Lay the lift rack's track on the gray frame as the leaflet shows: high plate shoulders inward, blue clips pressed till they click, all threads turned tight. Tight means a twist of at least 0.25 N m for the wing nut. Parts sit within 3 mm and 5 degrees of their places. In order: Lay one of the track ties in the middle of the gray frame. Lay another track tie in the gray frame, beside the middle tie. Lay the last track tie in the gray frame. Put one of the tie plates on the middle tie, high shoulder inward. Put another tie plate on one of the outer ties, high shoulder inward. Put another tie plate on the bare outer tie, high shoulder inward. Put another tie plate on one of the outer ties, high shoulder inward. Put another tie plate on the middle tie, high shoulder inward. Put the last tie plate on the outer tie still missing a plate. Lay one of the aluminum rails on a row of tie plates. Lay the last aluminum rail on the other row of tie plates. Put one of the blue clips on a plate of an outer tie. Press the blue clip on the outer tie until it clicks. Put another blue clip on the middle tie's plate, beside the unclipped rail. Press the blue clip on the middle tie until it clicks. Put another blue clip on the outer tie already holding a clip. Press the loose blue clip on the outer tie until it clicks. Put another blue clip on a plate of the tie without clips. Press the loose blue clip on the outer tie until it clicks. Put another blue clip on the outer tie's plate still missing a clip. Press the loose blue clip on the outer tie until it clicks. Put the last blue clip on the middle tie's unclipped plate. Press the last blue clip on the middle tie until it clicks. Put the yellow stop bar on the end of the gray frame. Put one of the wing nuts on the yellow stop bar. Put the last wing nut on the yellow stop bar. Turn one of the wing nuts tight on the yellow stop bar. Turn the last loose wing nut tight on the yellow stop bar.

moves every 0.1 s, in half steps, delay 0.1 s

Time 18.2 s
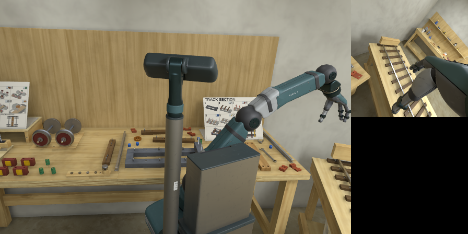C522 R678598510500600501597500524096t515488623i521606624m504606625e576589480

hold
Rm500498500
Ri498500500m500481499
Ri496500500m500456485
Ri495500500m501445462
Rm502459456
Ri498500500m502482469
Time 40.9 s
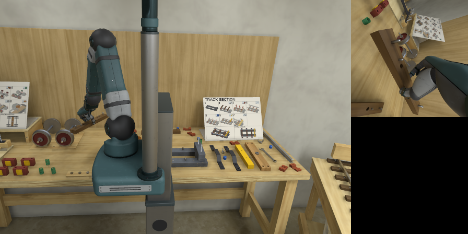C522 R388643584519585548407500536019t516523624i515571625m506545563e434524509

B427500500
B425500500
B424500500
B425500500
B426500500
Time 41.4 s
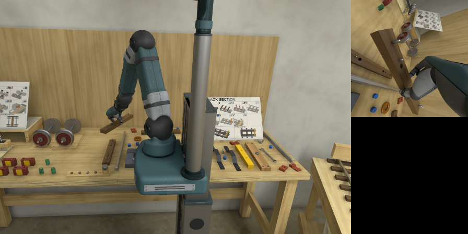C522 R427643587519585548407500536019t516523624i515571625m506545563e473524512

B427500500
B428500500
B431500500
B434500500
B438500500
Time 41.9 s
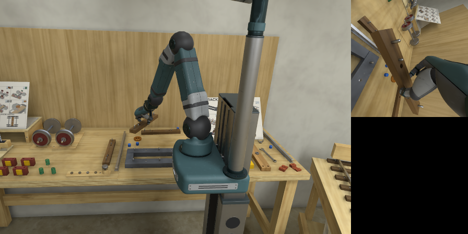C522 R465643590519585548407500536019t516523624i515571625m506545563e511524515

B442500500
B447500500
B451500500
B457500500
B463500500
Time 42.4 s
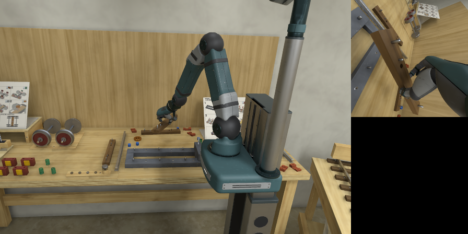C522 R494643593519585548407500536019t516523624i515571625m506545563e541524518

B469500500
Rt500515497 B475500500
B482500500
B489500500
hold
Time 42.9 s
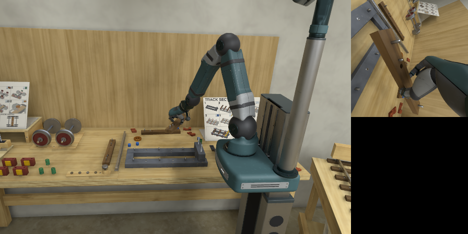C522 R510643594519585548407500536019t515523624i515571625m506545563e556524519

B499500497
B501500492
B500500486
B500500480
B500500475
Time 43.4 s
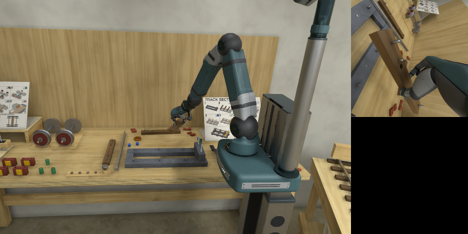C522 R513643596520585548408500538019t515523624i515571625m506545563e558524520

R501498501 B500500469
B500500464
B500500458
B500500454
R500500500 B500500449
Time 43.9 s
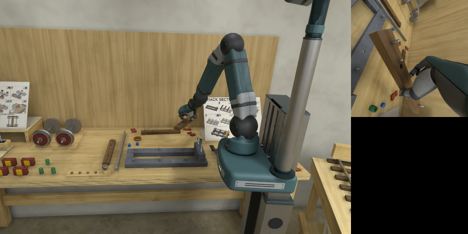C522 R526643605525585545413500549019t515523624i515571625m506545563e561524524

B500500444
R503500500 B500500439
B500500436
B500500432
B500500428
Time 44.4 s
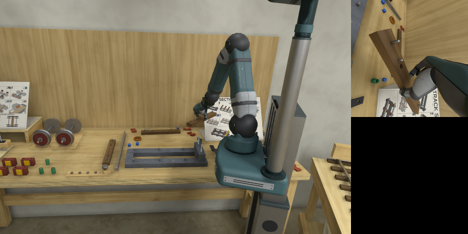C522 R551643616534585539425500566019t515523624i515571625m506545563e569524529

B500500425
B500500422
B500500419
B500500417
B500500415
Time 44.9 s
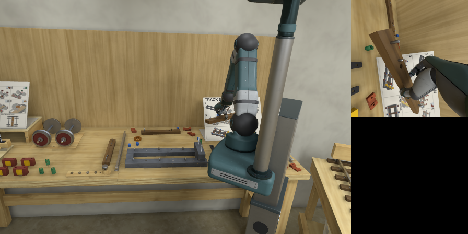C522 R586643622544585528446500584019t515523624i515571625m506545563e580524534

B500500413
B500500412
B500500412
B500500411
R501498499 B500500410
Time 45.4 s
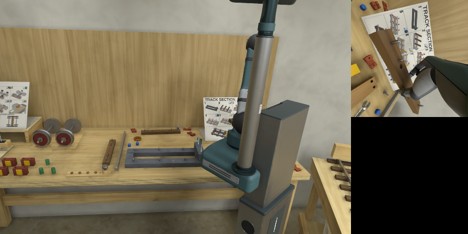C522 R627643618550585513475500597019t515523624i515571625m506545563e593524536

B500500411
B500500412
B500500413
B500500414
B500500416
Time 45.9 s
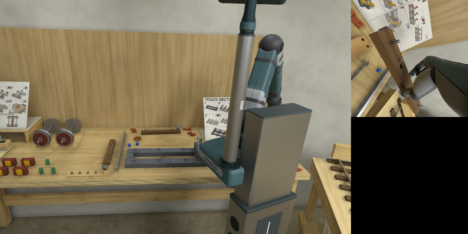C522 R665643600552585496507500600019t515523624i515571625m506545563e607524533

B500500418
B500500421
B500500424
B500500428
R500500500 B500500431
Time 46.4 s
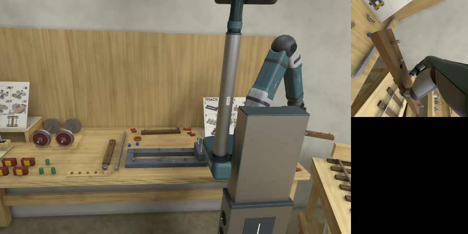C522 R693643573549585481536500593019t515523624i515571625m506545563e618524527

B500500434
B500500438
B500500443
B500500448
B500500453
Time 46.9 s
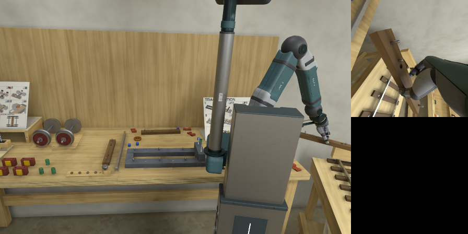C522 R709643547543585470557500582019t515523624i515571625m506545563e625524520

R500498500 B500500457
B500500462
B500500468
B500500474
R499500501 B500500479
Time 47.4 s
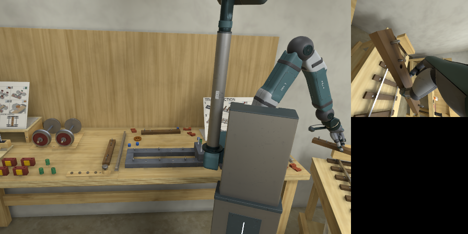C522 R716643529538585464569500573019t515523624i515571625m506545563e629524514

B500500485
B500500491
B500500496
hold
R500498500
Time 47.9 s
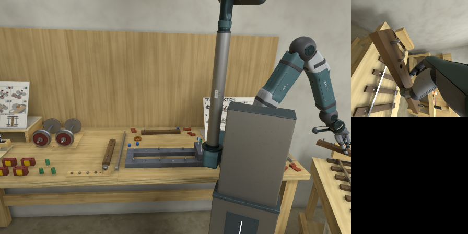C522 R717643523536585463572500569019t515523624i515571625m506545563e630524512

hold
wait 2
R496498527500494500500
R491498557500486500500
R484496583500480500500
R477496599500478500500
